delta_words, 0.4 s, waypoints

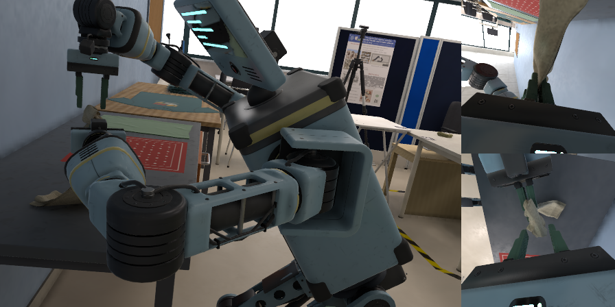R -315 175 904, -1 100 -1, -92 -1 -40, 42. L -299 235 890, -39 -1 92, -92 0 -39, 4. Base. Camera 618, 4 27 96, 99 -13 0

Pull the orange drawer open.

R left 20 up 20 away 60 cw 6 L right 0 tipnear 6 tipleft 15 close 4
